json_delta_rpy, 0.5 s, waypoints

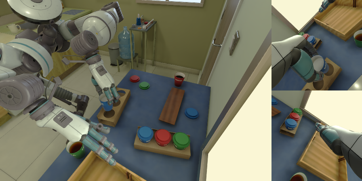R 527 -623 169, 1 -1 -100, 90 -43 1, 35, tips 73 128 92, 37 177 120, 7 189 126. L 558 -388 161, -5 5 -100, -76 65 8, 54, tips 22 -20 153, 30 -95 154, 6 -95 154. Camera 725 -859 631, -4 74 -67, 100 3 -3

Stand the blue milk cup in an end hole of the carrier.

{"right": {"position": {"x": 0.7, "y": 0.6, "z": 0.1}, "grip": 0.28, "thumb": {"thumb_x": -1.1, "thumb_y": 0.1, "thumb_z": -0.3}, "index": {"index_x": -0.1, "index_y": 0.0, "index_z": 0.0}, "middle": {"middle_x": 0.0, "middle_y": 0.1, "middle_z": -0.2}}, "left": {"position": {"x": -4.8, "y": -3.5, "z": -18.6}, "rotation": {"roll": -0.2, "pitch": 0.2, "yaw": 0.0}, "grip": 0.34, "thumb": {"thumb_x": 0.7, "thumb_y": -8.2, "thumb_z": -0.8}, "index": {"index_x": -0.1, "index_y": 5.8, "index_z": -0.6}, "middle": {"middle_x": 0.0, "middle_y": 2.6, "middle_z": -0.5}}}
